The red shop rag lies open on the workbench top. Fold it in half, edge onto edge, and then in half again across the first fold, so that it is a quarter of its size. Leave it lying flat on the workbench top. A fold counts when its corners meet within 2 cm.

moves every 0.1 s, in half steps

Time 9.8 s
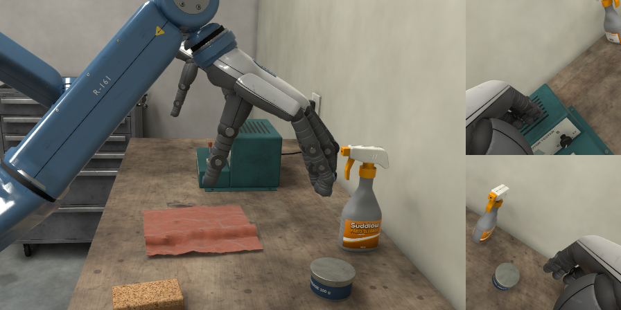C517 R512557413500600500600500502137t521485675i530648677m506649678r482650673l460647646e410568363 L481566559499600501400499498136t521515675i530352677m506351678r482350673l460353646e372569603

R496498497 L496498497
hold
R498498498 Li501500500m501500500r500515502l500503502
L498496498i503500500m502500500r501559491l502531509
Li503500500m503500500r502583458l509576494
Lr503569425l510585454
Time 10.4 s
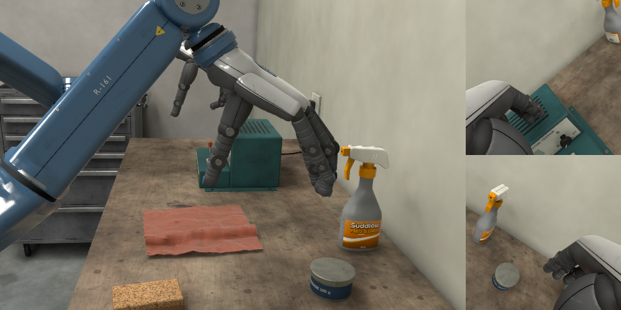C517 R512557413500600500600500502137t521485675i530648677m506649678r482650673l460647646e410568363 L481566559499600500400499498136t521515675i533352677m508351678r484428645l466414649e372569603

Lr502531436l506553436
Lr501506467l501514451
Li501500500r501500492l500500482
Lr501500497l501500496
Ll501500497
Ri501500500m501500500r500485502l500497502
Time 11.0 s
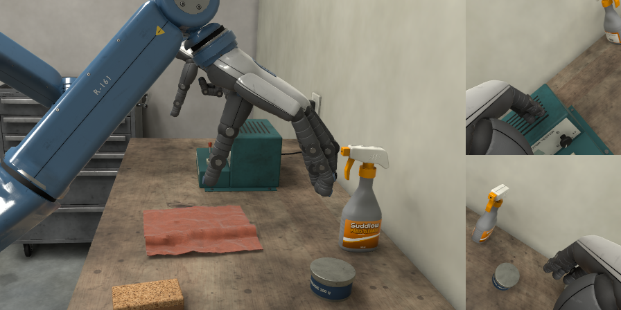C517 R512557413500600500600500502137t521485675i530648677m506649678r482650673l460647646e410568363 L481566559499600500400499498136t521516675i534352677m509351678r486443595l470446588e372569603

Ri503500500m502500500r501441491l502469509 Ll501499498
Ri503500500m503500500r502417458l509424494 Ll501499498
Rr503431425l510415454
Rr502470435l506447436 Ll500499499
Rr501495467l501486451
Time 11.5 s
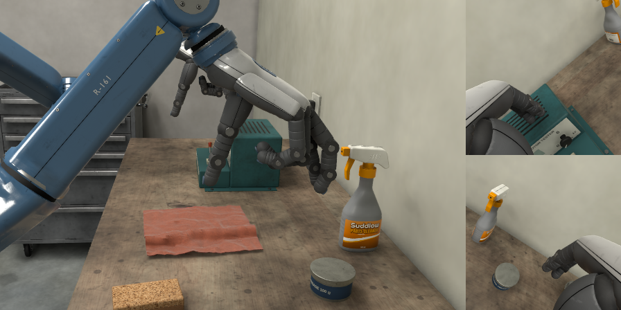C517 R512557413500600500600500502137t521484675i533648677m509649678r485557603l470553607e410568363 L481566559499600500400499498136t521516675i534352677m509351678r486443594l470445585e372569603

Rr501500492l500500482
Ri501498501r501500497l501502492 Li500502501
R496498501t500504501i501493501m500496500 L497498493t500496501i500507501m500504500
R493498507500498500500t500507502i500490501m500493500r500500499 L498498488t500493502i500510501m500507500
R487500518502496500500t500509501i500490500m500490500 L495498475500498500500t500491501i500511500m500510500
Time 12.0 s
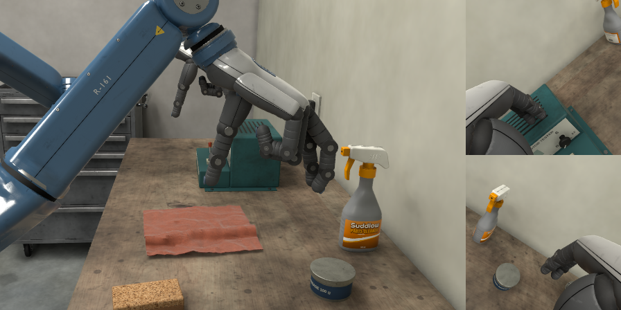C517 R511557414500600500600500502134t521488676i534641678m509645678r486557594l470556585e410568364 L481566558499600500400499498134t521512676i534360678m509355678r486443594l470444585e373569603

R482502530502494500500t500510501i500491500m500490500 L495498461t500490500i500509499m500510500
R478504539502492500500t500511500i500490500m500489500 L495502447498496500500t500490500i500510500m500511500
R475506547502492500500t500510500i500490500m500489500 L495504437498496500500t500490500i500510500m500511500
R473512551502492500500t500509500i500489500m500489500 L496506433498496500500t500490500i500510500m500511500
R470516552504490501500t500509500i500490500m500490500 L496508433498496500500t500489500i500510500m500510500
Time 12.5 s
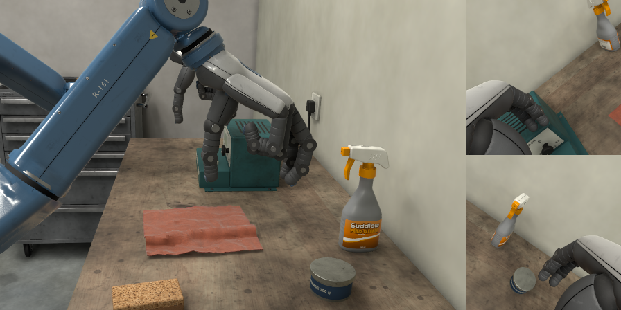C517 R506558425500600501600500508100t522504677i534624678m509628678r486557594l470556585e410571368 L480567545499600499400499495100t522496677i534376678m509372678r486443594l470444585e378572596

R470520552504488501500t500509500i500489500m500490500 L495512435496496499500t500489500i500510500m500510500
R473522551504488503500t500509500i500489500m500489500 L493514434496496499500t500490500i500511500m500511500
R473524551504490503500t500509500i500489500m500489500 L493516436498494500500t500490500i500511500m500511500
R473530547504490501500t500509500i500490500m500489500 L495518439498494500500t500490500i500511500m500511500
R473538545502490500500t500509500i500490500m500489500 L496522441498496500500t500490500i500511500m500511500
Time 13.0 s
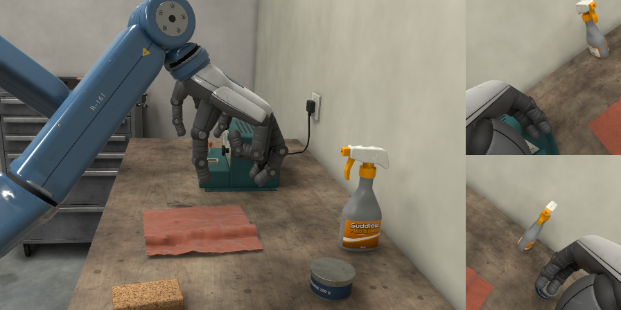C517 R500565438499600504598500518069t522519677i534607678m509610678r486557594l470556585e406577373 L480571529500600496400500490066t522479677i534393678m509390678r486443594l470444585e382577587

R474540543502490500500t500509500i500494500m500489500 L496524445498498500500t500490500i500505500m500511500
R476542541504492501500t500510500i500495500m500495500 L494528447498498500500t500490500i500504500m500505500
R478544537504494501500t500505500i500499500m501500500 L495530451498496500500t500497500m500504500
R479548535502494500500t500507498i500495499m500496499r500500498l500500498 L495532453498496500500t500496500
R481550534502494500500t500501500i500499500m500498500r499500500l500500499 L496534457t500498499i500502499m500503499r500499499l500500499
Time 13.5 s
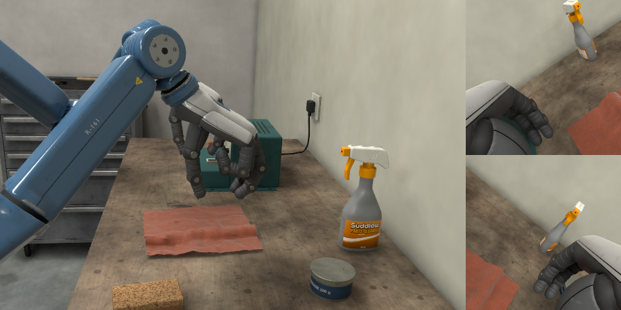C517 R494577449498600505597500525048t522531677i534599678m509601678r486557594l470556585e401583377 L479579516500600495401499487047t522469677i534401678m509400678r486443594l470444585e383582579

R484554530502494500500t500501500m500499500r500500501 L498538459498498500500t500492498i500504499m500504499r500499497l500500497
R488556527t500509499i500497499m500497499r500500499l501500499 L499542465t500499500i500501500m500501500r499500500l500500499
R489558523t500502500i500501500m500499500r500500501l501500501 L498548469i500498501m500498501l500500501
R491558521 L500552474r500500502
R492556517m500502501r500500501 L501554480
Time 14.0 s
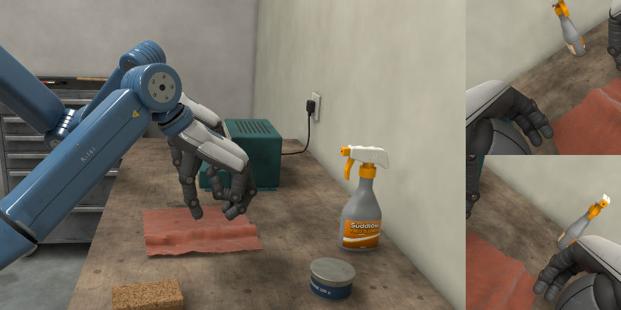C517 R491592457498600505596501528042t521535676i534598678m509598678r486557594l470556585e394590379 L479591508500600494401499486043t521466677i534401678m509401678r486443594l469444585e380588573

R494552513t500499500 L500554484
R495544509 L500546488
R497536506 L501536490
R498524502 L501526494
R498516500 L501516496
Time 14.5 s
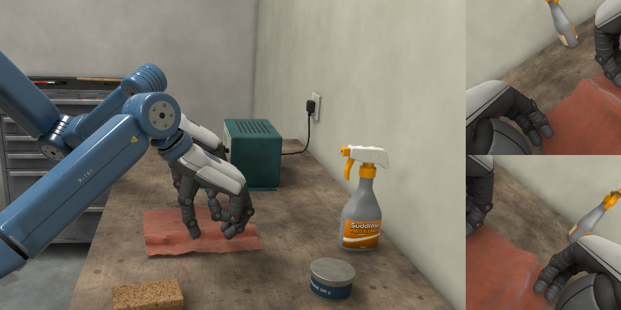C517 R491603460498600506596501528044t521534677i534599678m509599678r486557594l470556585e390593380 L480603505500600494401499486044t521466677i534401678m509401678r486443594l469444585e375591572

L498506498
R496502497
hold
R498498498
hold
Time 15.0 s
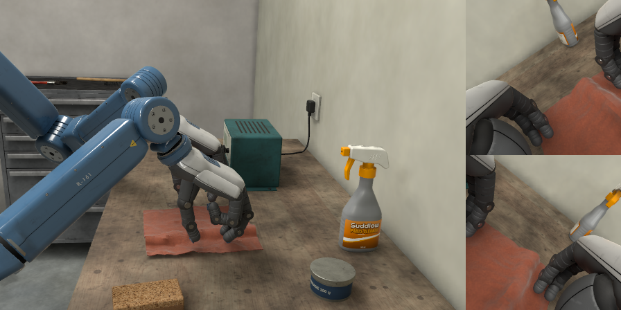C517 R491604460498600506596500528044t521534677i534599678m509599678r486557594l470556585e389594380 L480604505500600494401499486044t521466677i534401678m509401678r486443594l469444585e375592572

hold
L496498497
R496496497 L497496495
L497496495
R497496495
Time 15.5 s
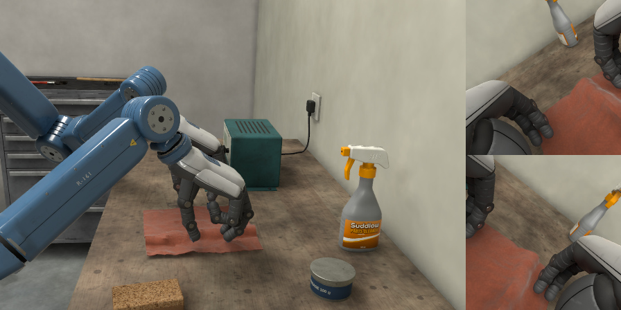C517 R491604460498600506596500528044t521534677i534599678m509599678r486557594l470556585e389594380 L480604505500600494401499486044t521466677i534401678m509401678r486443594l469444585e375592572

hold
hold
R496502499 L498502498
R494516497 L498520498
R494528497 L498538498
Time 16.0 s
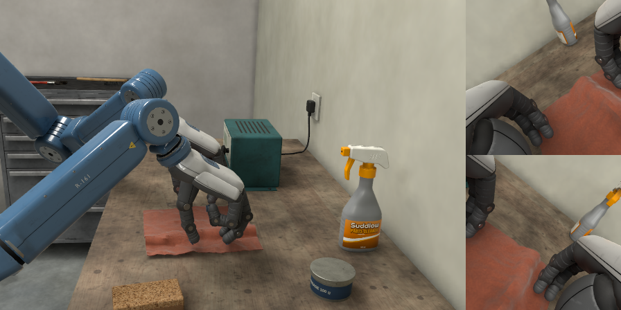C517 R490606459498600506596501528044t521534677i534599678m509599678r486557594l470556585e388594379 L480607505500600494401499486044t521466677i534401678m509401678r486443594l469444585e374592572

R495530495 L496540497
R495522495500500500500 L498530498500498498500
R496514497 L498516498
R496508497 L496510497
L496508497
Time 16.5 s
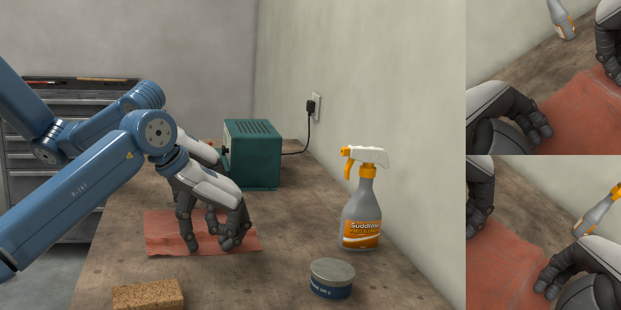C517 R490609459499600506596500528044t521534676i534599678m509599677r486557594l470556585e386596379 L480611505501600494401500486044t521466677i534401678m509401677r486443594l469444585e371594571

R498506498 L498506498m501500501
R498504498m500500501 L498504498t500501500
hold
Lm500499501
hold
Lt499500500m500498501
L496504497
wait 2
Rt500502500i500498500m500499501 Lt499498500i500503500m500501501
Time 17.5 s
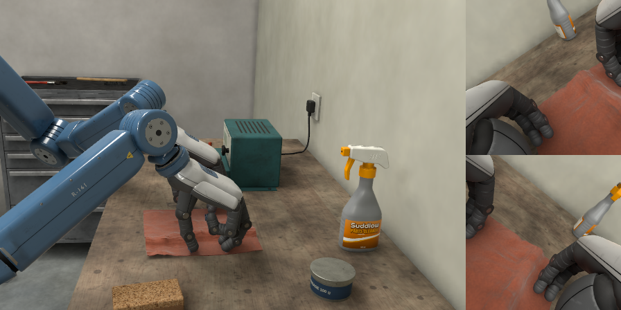C517 R490609459499600506596500528044t521534676i534599678m509599677r486557594l470556585e386596379 L480611505501600494401500485044t522466677i534401678m509401678r486443594l469444585e371594571

Rt500505500i500495500m500496500 Lt500495500i500506500m500504500
Ri500495500 Lm500505500
R496502497t500504500i500495500m500496500 Lt500495500i500506500m500505500
Rt500504500i500495500m500496501 L496502497500500500500t500496500i500506500m500504500
R498504500t500504500i500495500m500496501 Lt500496500i500506500m500504501
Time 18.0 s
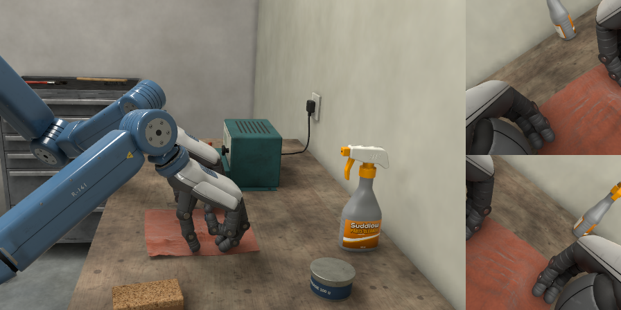C517 R490609459498600505596500528033t522539677i534592678m509593677r486557594l470556585e386596379 L480611505501600494401500485031t521461677i534409678m509407677r486443594l469444585e371594571

Rt500504500i500494500m500496501 Lt500495500i500506500m500504501
Rt500504500i500494500m500496500 L498504498t500495500i500506500m500505500
R498502498t500504500i500494500m500496500 Lt500495500i500506500m500505500
Rt500504500i500494500m500496501 Lt500495500i500506500m500505500
R498504498500500502500t499505500i500494500m500496501 Lt500494499i500506499m500505500
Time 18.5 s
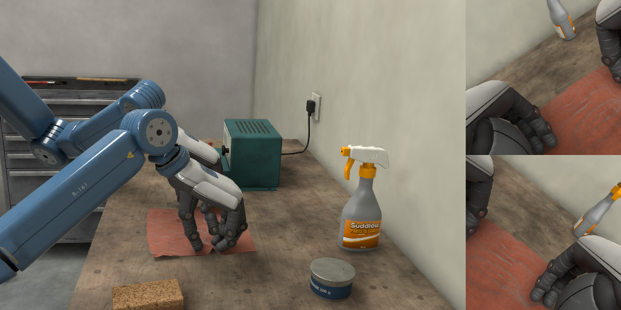C517 R490609459498600505596500528019t522544677i534583678m509586677r486557594l470556585e386596379 L480611505501600494401500485018t522456677i534419679m509415678r486443594l469444585e371594571

Rt499505500i500494500m500496501 Lt500494499i500506499m500505500
Rt500505500i500494500m500495501 L498502498t500494500i500506500m500505500
Rt500506499i500493499m500495500 Lm500504500
Rt500506499i500493499m500495500 L496502497t500496500i500505500m500504501
Rt500505500i500494499m500496500 L496504497t500494499i500505499m500504500
